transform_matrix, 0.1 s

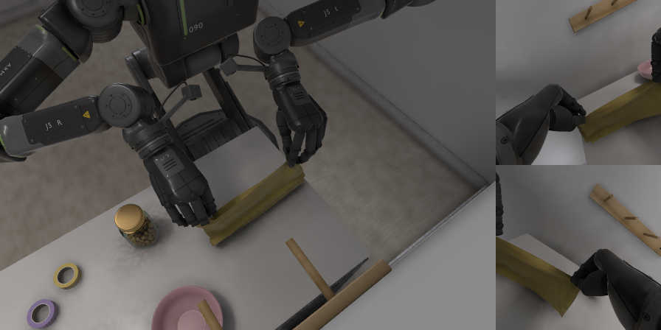R 477 -241 112, 36 7 -93, 93 0 36, 0, tips 13 48 122, 22 47 125, 1 51 126, -13 47 122, -28 49 109. L 477 -51 112, 34 -26 -90, -93 0 -35, 0, tips 15 -40 125, 22 -52 126, 4 -49 125, -13 -47 121, -28 -49 109. Camera 725 -305 660, -45 27 -85, 57 82 -3
right matrix: -0.024 0.934 0.357 0.477 0.998 -0.001 0.070 -0.241 0.065 0.358 -0.931 0.112; gripper: 0.000; thumb: 0.013 0.048 0.122; index: 0.022 0.047 0.125; middle: 0.001 0.051 0.126; ring: -0.013 0.047 0.122; little: -0.028 0.049 0.109
left matrix: -0.093 -0.935 0.343 0.477 -0.966 0.001 -0.259 -0.051 0.242 -0.355 -0.903 0.112; gripper: 0.000; thumb: 0.015 -0.040 0.125; index: 0.022 -0.052 0.126; middle: 0.004 -0.049 0.125; ring: -0.013 -0.047 0.121; little: -0.028 -0.049 0.109

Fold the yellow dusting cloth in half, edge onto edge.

right matrix: -0.021 0.949 0.315 0.492 0.998 -0.001 0.069 -0.242 0.066 0.316 -0.947 0.103; thumb: 0.020 0.078 0.105; index: 0.018 0.028 0.115; middle: 0.005 0.038 0.119; little: -0.028 0.050 0.109
left matrix: -0.081 -0.950 0.303 0.492 -0.966 0.000 -0.259 -0.051 0.246 -0.313 -0.917 0.103; thumb: 0.016 -0.061 0.117; index: 0.020 -0.038 0.121; middle: 0.004 -0.045 0.123; little: -0.028 -0.050 0.109
